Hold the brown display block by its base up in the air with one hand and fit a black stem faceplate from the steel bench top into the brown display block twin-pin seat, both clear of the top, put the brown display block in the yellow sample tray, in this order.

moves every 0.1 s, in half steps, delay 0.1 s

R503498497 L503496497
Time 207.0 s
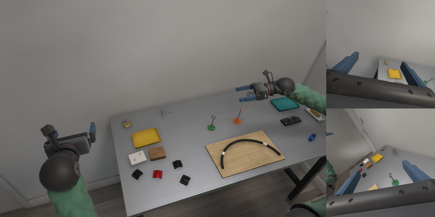C543 R593679463404527505512524596110e759719447 L427634369478532592597495524110e465731277

R502494499 L503494497
R503488500e494496502 L504488499e500492500
R503480500e496486501 L503480500e501484502
R503472497e496478501 L503472497e501476502
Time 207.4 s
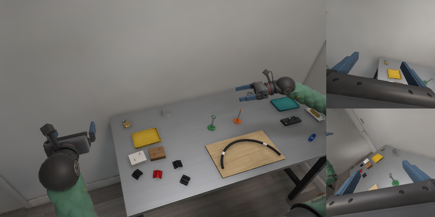C543 R593677463404527505512524596110e759717447 L427632369478532592597495524110e465729277

R503466497e494472502 L503464497e501470502
R503460497e494466502 L504458499e498462501
R503452500e493462504 L504450499e497456500
R503446500e491460505 L503446497e494450500
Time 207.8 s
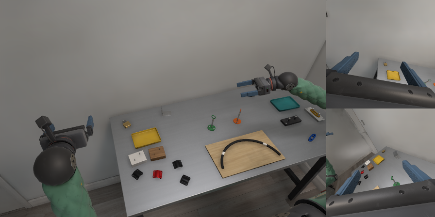C543 R593668463404527505512524596110e759709447 L427624369478532592597495524110e465721277

R503450497e493460504 L502450499e497454500
R503456497e494462502 L503454497e500458500
R502458499e493464501 L504454499e501460502
R503454500e493460501 L504450499e500456503
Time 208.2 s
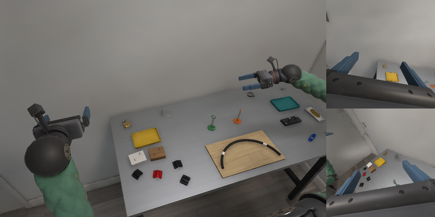C543 R593658463404527505512524596110e758699448 L427614369478532592597495524110e464711277

R504454499e494458502 L504452499e501456502
R503454497e494460502 L503454497e500458500
R503454497e493460504 L503452497e498458501
R503456497e493464504 L503454497e498460501
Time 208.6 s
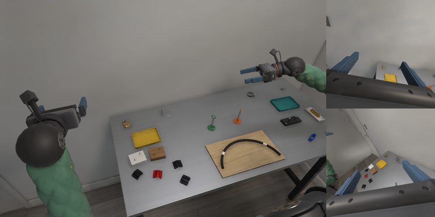C543 R593649463404527505512524596110e758689448 L427604369478532592597495524110e464701277

R503458500e491466502 L504458499e500462500
R503460500e493464501 L504458499e501462502
R503456497e494462502 L504454499e501458502
R503456497e494462502 L503454497e501458502
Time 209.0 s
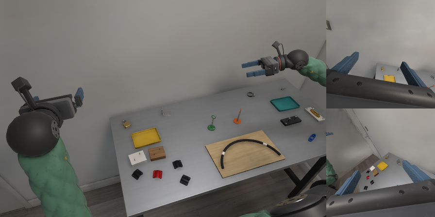C543 R593640463404527505512524596110e758681448 L427595369478532592597495524110e464692277

R503456497e493462504 L503454497e500460500
R504456499e493462504 L503456497e500458500
R504458499e493464501 L504458499e501462502
R503458497e493462501 L504456499e501460502
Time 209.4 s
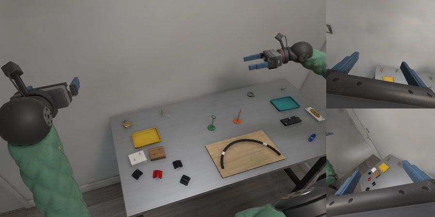C543 R593631463404527505512524596110e759672447 L427586369478532592597495524110e464684277

R503454497e493460504 L504452499e500456503
R504454499e493462504 L503454497e498458501
R503454500e491462505 L503454497e498458501
R502460499e491466502 L504458499e500462500
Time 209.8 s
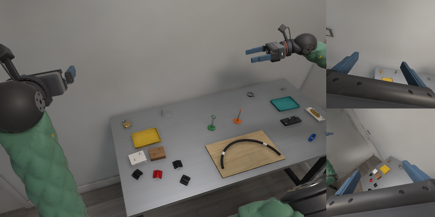C543 R593622463404527505512524596110e759662448 L427577369478532592597495524110e464674277

R503458497e491464502 L504456499e500460500
R504456499e491464502 L503456497e500460500
R504456499e493462504 L505454496e500460503
R503460497e493464501 L504458499e500462503
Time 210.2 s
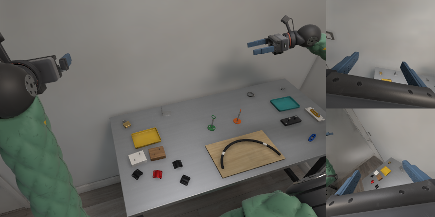C543 R593613463404527505512524596110e759654448 L427568369478532592597495524110e464666277

R503456497e491462502 L504456499e500458500
R503456497e491462502 L504456499e500458500
R503462497e493464501 L503460497e503464503
R504470499e494468500 L503468497e504470505
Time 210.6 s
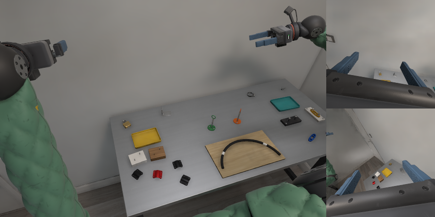C543 R593605463404527505512524596110e759645447 L427560369478532592597495524110e465657277

R504474499e494476500 L504474499e503478503
R504484499e491490502 L504484499
hold
hold
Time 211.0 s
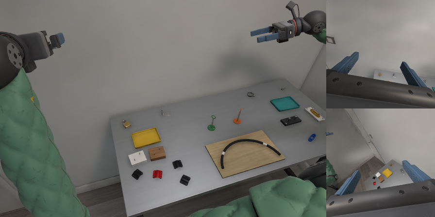C543 R593602463404527505512524596110e759641447 L427557369478532592597495524110e465654277

hold
hold
R503498497 L506496498
R499502496 L510504497
R494510492502498499500 L517516499498502501497
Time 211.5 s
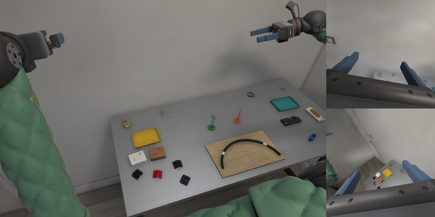C543 R593602463404527505512524596110e759641447 L427557369478532592597495524110e466655277

R485522489 L526536499498506501500
R474534485502496499497 L534554500497508500496
R465548480503494497500 L543570501496510501500
R459558477505494496495 L551584501494510502497
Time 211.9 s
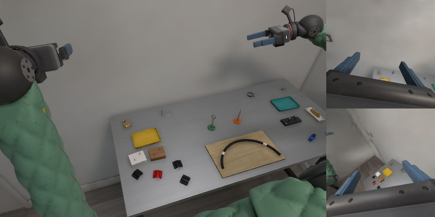C543 R588608461404528503510523597107e754646447 L433567369482534592598496520103e472665277

R457562474505494496500 L554588502494510502500
R454564471505494496500e456534503 L555590500493512501496e555574500
R453568472505494496500e453534503 L557590499494512500500
R454566474505494496496e453536500 L555588500496512501497
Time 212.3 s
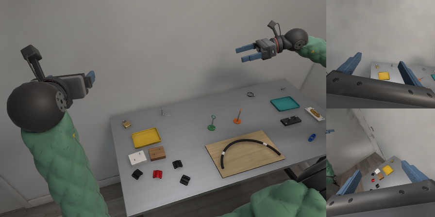C543 R577623455405531500506519598105e745653448 L444587370489538592599498512096e484682276

R454566474505494496500e452536499 L554590502494512502500
R453566472505494496500e449534499 L552590500493512501497
R453568472505494496500e451534497 L554590499493512501500
R452566475503494495497 L554590499494512502496
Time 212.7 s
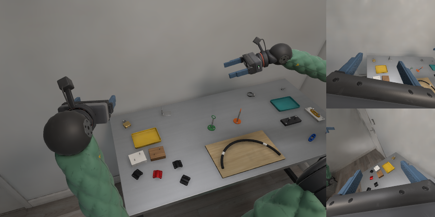C543 R566638450406534496502516599101e736661447 L455608370497541591600499504090e499696272

R454564474505494496500 L552590500494512502500
R454566474505494496500 L554590502494512500497
R453568472505494496500 L554590502494512500500e573542478
R451568473505494496496 L555590500494512502497e576540478
